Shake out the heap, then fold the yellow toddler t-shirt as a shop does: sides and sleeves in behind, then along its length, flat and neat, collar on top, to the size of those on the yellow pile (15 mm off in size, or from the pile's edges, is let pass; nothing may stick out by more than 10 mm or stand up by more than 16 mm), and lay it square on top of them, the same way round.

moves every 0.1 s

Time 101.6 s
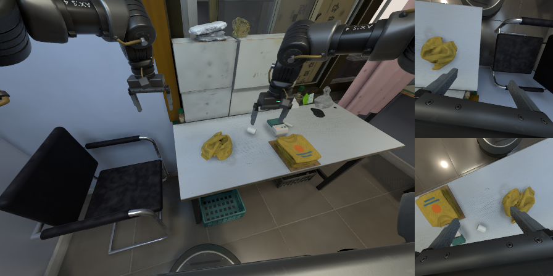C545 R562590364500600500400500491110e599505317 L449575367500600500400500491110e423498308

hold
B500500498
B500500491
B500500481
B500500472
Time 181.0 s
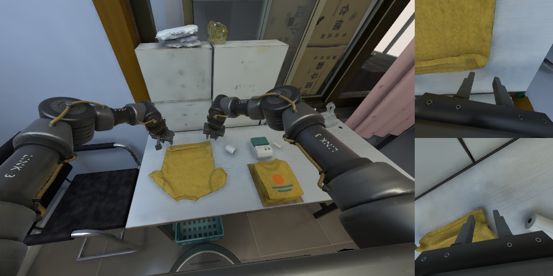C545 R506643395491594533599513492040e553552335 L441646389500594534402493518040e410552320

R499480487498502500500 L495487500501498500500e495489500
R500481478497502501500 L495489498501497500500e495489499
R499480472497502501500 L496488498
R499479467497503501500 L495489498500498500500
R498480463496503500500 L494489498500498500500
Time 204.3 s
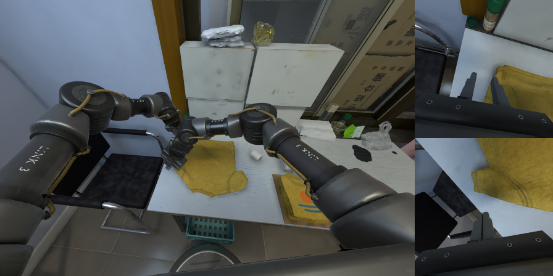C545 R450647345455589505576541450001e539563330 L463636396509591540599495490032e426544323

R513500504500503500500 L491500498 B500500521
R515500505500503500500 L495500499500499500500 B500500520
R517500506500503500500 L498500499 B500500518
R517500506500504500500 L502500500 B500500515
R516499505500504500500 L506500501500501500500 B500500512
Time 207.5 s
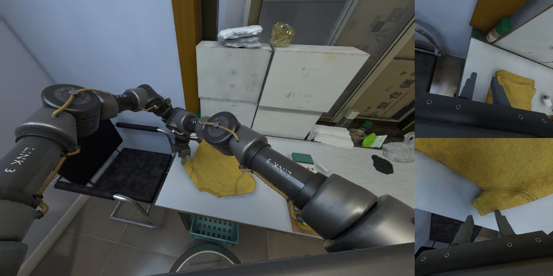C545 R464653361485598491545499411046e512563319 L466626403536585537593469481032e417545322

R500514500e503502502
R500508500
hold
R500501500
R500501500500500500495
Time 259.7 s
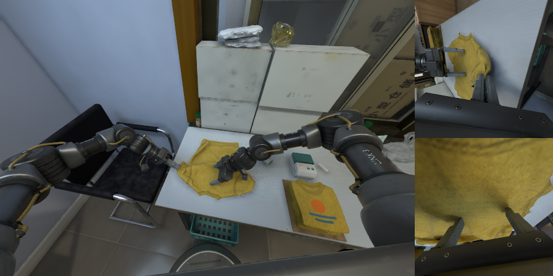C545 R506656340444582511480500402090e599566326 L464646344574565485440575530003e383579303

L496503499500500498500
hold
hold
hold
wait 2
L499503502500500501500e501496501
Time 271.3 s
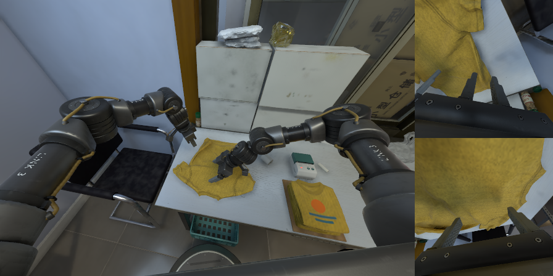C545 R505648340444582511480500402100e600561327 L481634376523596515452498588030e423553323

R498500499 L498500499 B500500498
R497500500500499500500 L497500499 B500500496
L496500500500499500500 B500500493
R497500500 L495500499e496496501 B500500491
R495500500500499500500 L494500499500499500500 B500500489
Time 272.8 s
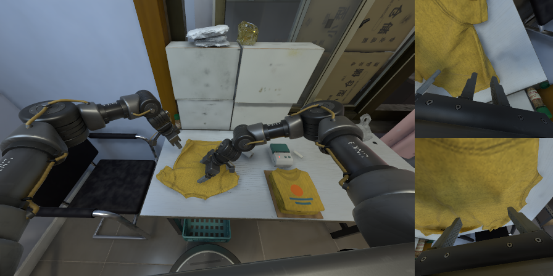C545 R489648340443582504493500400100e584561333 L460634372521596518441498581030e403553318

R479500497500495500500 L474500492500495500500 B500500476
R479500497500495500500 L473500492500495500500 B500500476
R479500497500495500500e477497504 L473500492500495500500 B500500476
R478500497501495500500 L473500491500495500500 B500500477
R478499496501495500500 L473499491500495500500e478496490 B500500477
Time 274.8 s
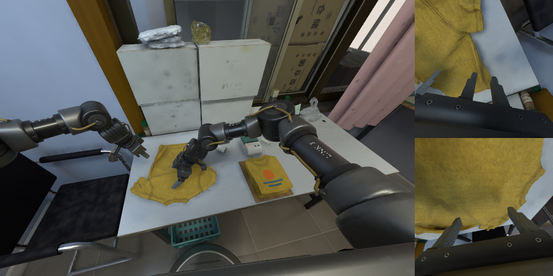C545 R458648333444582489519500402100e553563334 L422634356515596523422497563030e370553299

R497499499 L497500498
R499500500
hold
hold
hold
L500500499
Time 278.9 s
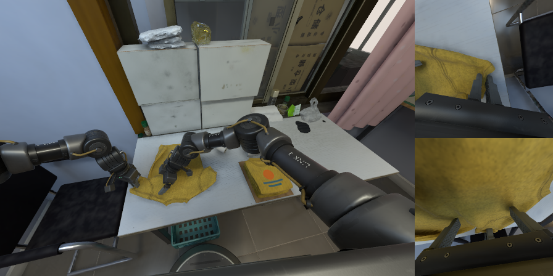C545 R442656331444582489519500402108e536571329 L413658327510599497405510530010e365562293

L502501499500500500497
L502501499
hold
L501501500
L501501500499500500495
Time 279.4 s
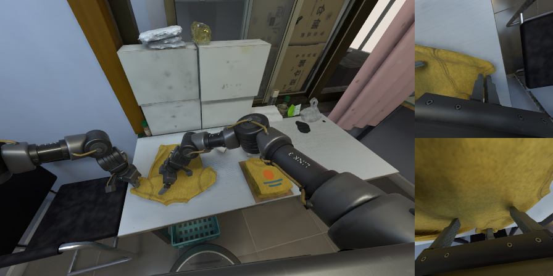C545 R442656331444582489519500402108e536571329 L414658327510599497405510530003e366563293

hold
L500501500500500500500
hold
hold
hold
L501498500501499497500
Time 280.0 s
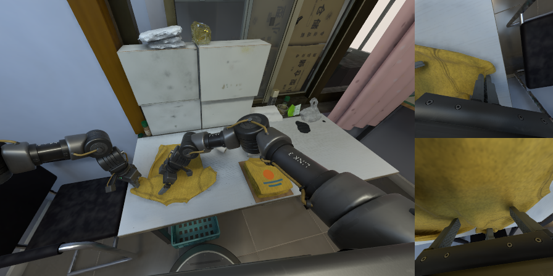C545 R442656331444582489519500402108e536571329 L414658327510599497405511530003e366563293

L502494500502497494500
L503490501502496492500
L503486501503496490500
L503484501503496489500
L504483500503495488500
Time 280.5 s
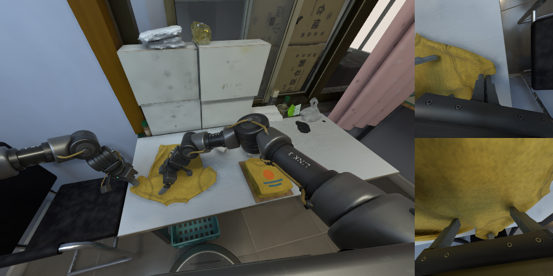C545 R442656331444582489519500402108e536571328 L415653327524597502406523525003e359562286

L504483500503495488500
L503484501503496489500
L505485501501496491500e491493488
Re499498500 L507486501500496493500e494494493
L509486501499496494500
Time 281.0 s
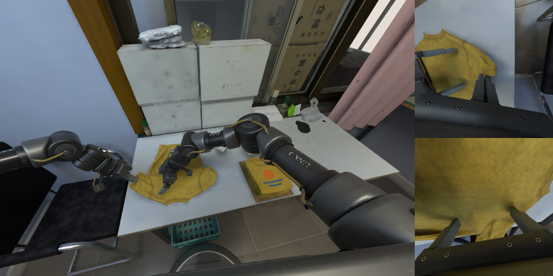C545 R442656331444582489519500402108e536571329 L417644327539592507409537519003e354559278

L511486501499496494500
L512486502499496495500
L512487502499496495500
L513488503499496495500
L513489503499496495500
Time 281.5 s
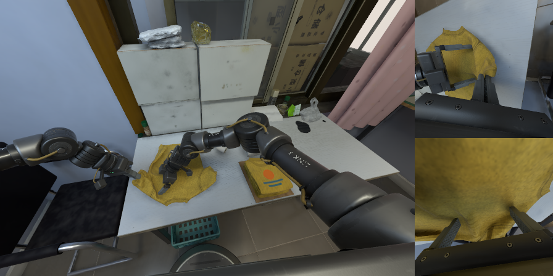C545 R442656331444582489519500402108e536570329 L423638328547588509412546512003e353558277

L514490502498496498500
L514491502498497501500
L516492503498497503500
L517493503498497503500
L517494503498497503500
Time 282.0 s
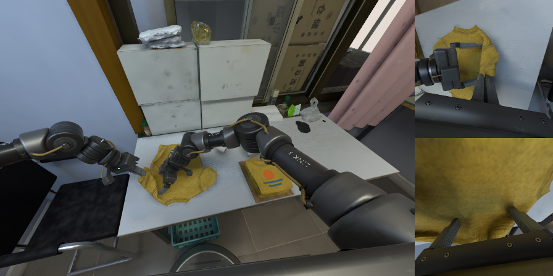C545 R442656331444582489519500402108e536570329 L430634329546588509411545506003e356557282

L515495503498497503500
L513496502498497502500
L510496502498498502500
hold
L502499501
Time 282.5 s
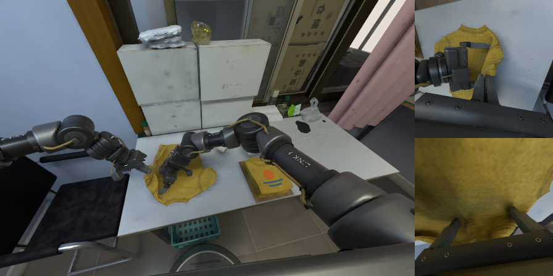C545 R442656331444582489519500402108e536570329 L436631330542591508409542501003e360556288

hold
hold
hold
R502497500
R505494501
R507490502
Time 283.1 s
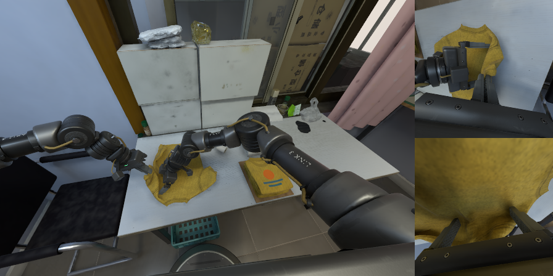C545 R443655331444582489519500402108e537569329 L436632330542591508409542501003e360556288

R510487502500501500496
R515483503499502499500 L502499500499500501500
R521481504498504497492 L504500500498500503500
R528479505497506496500e521478509 L507500501498501504500
R532478506496507495494 L508501501497502504500e513495515
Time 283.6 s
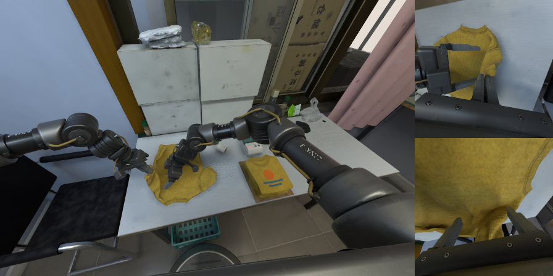C545 R451647332446584490513497401097e545562332 L438631331539592506408539501003e363555291

R534478507496508495500 L509500501497502504500e514492516
R534479506495508494494 L509500502497502504500
R533483506495509494500 L510501502497501505500
R531485507496510494494 L511502502496500506500
R531488506496510493500 L511503502496500506500
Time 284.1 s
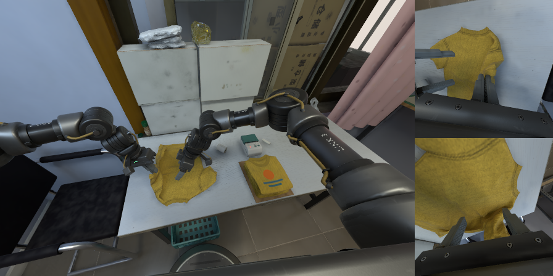C545 R468637336453588492497489401079e558553335 L443632331532595500405532501003e371553299

R532488506496511493493 L512504502496500506500
R532488506496511493500 L513504502496500507500
R531489506496511493494 L513505502496500507500
R531489506496512493500 L513505502496500507500
R530491505496512493494e515485499 L512506502496500507500
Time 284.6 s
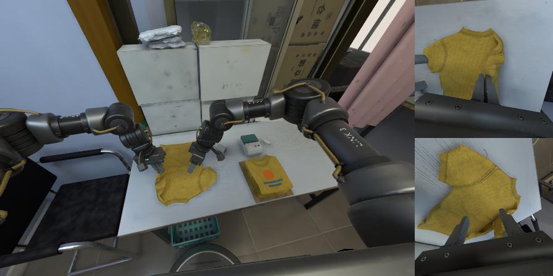C545 R483632339462592494477484404066e567546335 L449635332521598493402521499003e383552309

R529493505496512493500 L512506502496500507500e529494517
R528495504496511493496 L512505502496500507500e530492517
R527498505497511493500 L511506502496500507500e530490516
R526501505497511494497e505496498 L511509502496500508500e533491515
R526503505498511494500 L511512502496500508500e534497515
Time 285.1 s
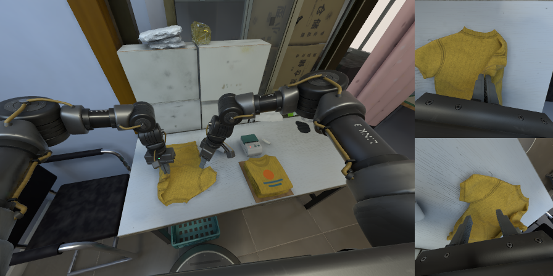C545 R497630341472596495456483412053e573541334 L454638333509599485400508498003e398548317

R526503505498511494496 L511513502496500508500e535501513
R524503504498510494500 L510514501496500508500e536499511
R522504504498510495496 L509513501497500508500e538497510
R519503504499510495500 L508513502497500509500e538500509
R515503503499509495500 L507513501497500508500
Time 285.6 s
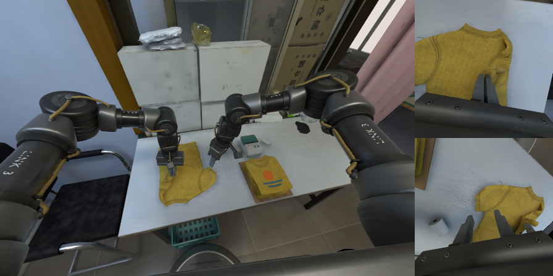C545 R509632344480598497439485422045e578541334 L459646334495598479400494498003e417549322

R509505501499507496500 L505513500497500508500
R504502501499505497500 L503509501498500508500
R502504500499504498500 L501511500498500509500
R502504500500504498497 L501510500499500509500
R502504500500504499500 L501510500499500508500
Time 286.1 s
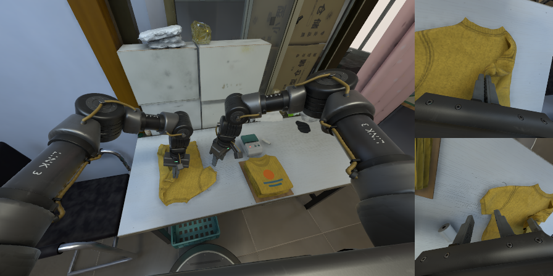C545 R512633344485599497431487429042e577541334 L461650335481595475402480498003e431552323

R502503500500504499500 L501509500499500508500e528505500
R501502500500503499500 L500508500499500507500e525503499
R500502500500503499500 L501505500499501506500
R500501500
hold
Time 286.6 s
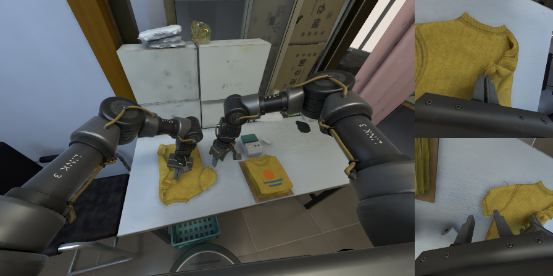C545 R512634344486599497427488432042e577542334 L461653335471592474405470500003e442554323

hold
L500500500
hold
hold
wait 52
L500501499
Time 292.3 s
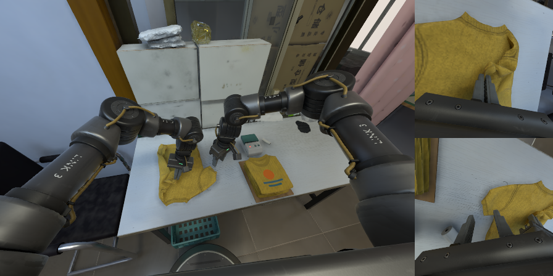C545 R512634344486599497427488432042e577542334 L461653335471592474405470500003e442554323

L500502498
L501503498
L501502498500500500510
L502501498500500500506
L503500499500499500514
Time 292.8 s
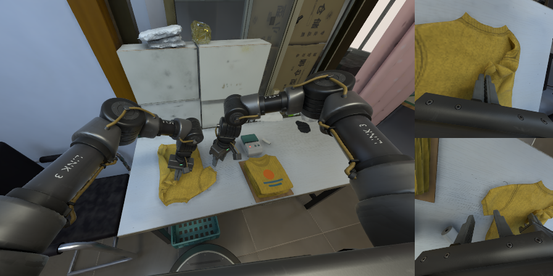C545 R512634344486599497427488432042e577542334 L462654334471592474405470500008e442555323

L504499500
L504499501500500500518
L504499501
L505498501
L505495501500502499500
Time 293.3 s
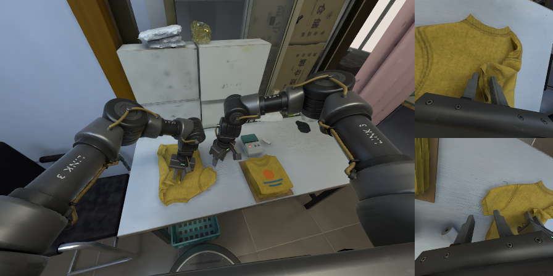C545 R512634344486599497427488432042e577542334 L464654334471592473405470499026e444555323

L506492501501503497503
L506489501501504495500
L506487501501505494500
L505487501501506493500
L504487501502507493503
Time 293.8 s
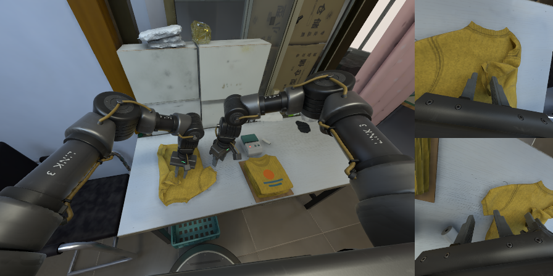C545 R512634344486599497427488432042e577542334 L467649335477594477403478506029e440550323

L501486501502509493500
L498486501503512494500
L494485503504514494500
L493486502504515493503
L491485503504516493500
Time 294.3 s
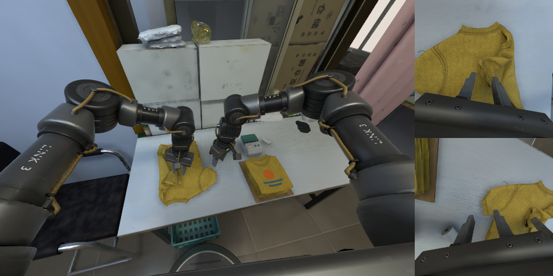C545 R512634344486599497427488432042e577542334 L465642336484598486404488526035e429542323

L490485503504517493500e475481496
L491485503504517493500e474481495
L491486502503516493504e473483494
L492488502503515493500
L492489503503514493500
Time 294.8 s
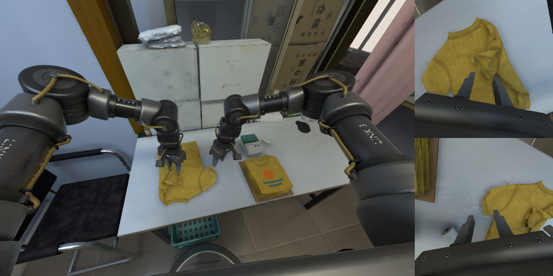C545 R512634344486599497427488432042e577542334 L461635337494600496414496551039e416534321

L494491502503513494500
L495493502503510496500
L497495501502506498500
L499498500
hold
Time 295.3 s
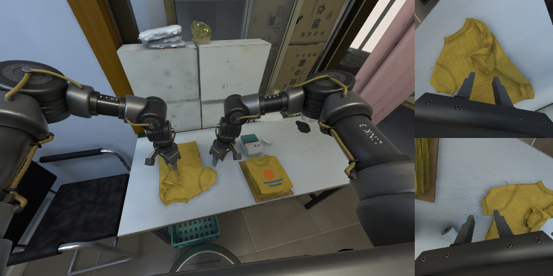C545 R512634344486599497427488432042e577542334 L459632338500600501423499563039e409532319

hold
L496503499499502499494
L492507498499504499487
L487511497499505499500
L484513496499506499493
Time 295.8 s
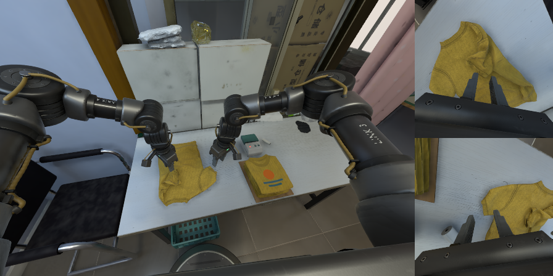C545 R512634344486599497427488432042e577542334 L455635337501600499426501567020e407534318

L481515495498507499500
L480517494498507498492
L480518495498507498500
L482517496499507499496e487508496
L486517496499506499500e490508497
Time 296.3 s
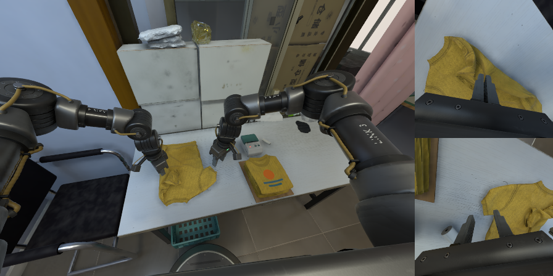C545 R512634344486599498427488432042e577542334 L446643335503600496435505576003e399539316

L489516497499505499500e493509498
L494515498
L497515499
L500515500
L501515501
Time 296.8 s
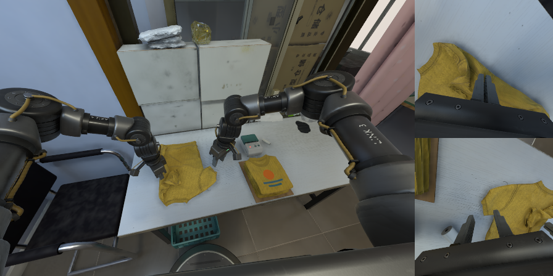C545 R512634344486599498427488432042e577542334 L444651334504600495438506578003e397544316

L501514500
L500513499
L500511500
L500509500500500500509
L500504499
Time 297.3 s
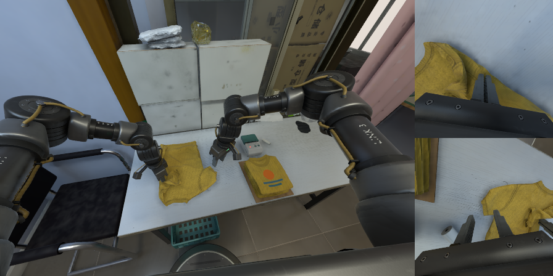C545 R512634344486599498427488432042e577542334 L444657334504600495438506578005e398549316

L501501498500500500517
L502501498
L502501497500500500508
L503501496
L503501495500500500508
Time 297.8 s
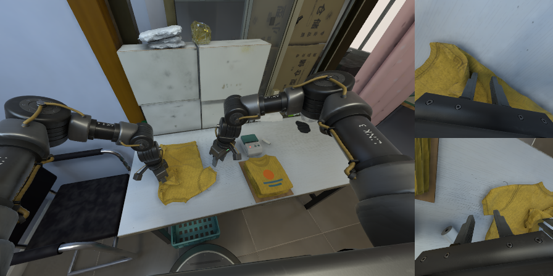C545 R512634344486599498427488432042e577542334 L445657333504600496438506578034e398549316

L504501494
L503501495500500500508
R500500500 L504501494
L504501494499500500508
L505501494
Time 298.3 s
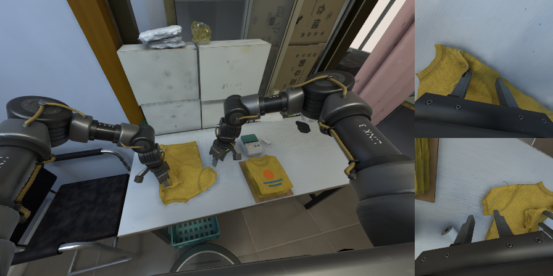C545 R512634344486599498427488432042e577542334 L447657331503600496438505578052e399550317

L504501494499500500509
L504501494
L504501494500500499508
L504501494e501499501
L504501494500500500508
